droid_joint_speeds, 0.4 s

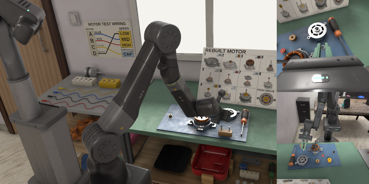R joints 33 50 104 -43 -24 -155, 576 -317 56, 72 -13 -68, -19 -98 0, 14. Torso joints 394. Base. Camera -550 -576 813, 75 48 -45, 48 -87 -13

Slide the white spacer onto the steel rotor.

[0.03, -0.51, 0.24, -1.04, 0.00, 0.79, 0.92, 0.000, 0.000, 0.000, 0.000]
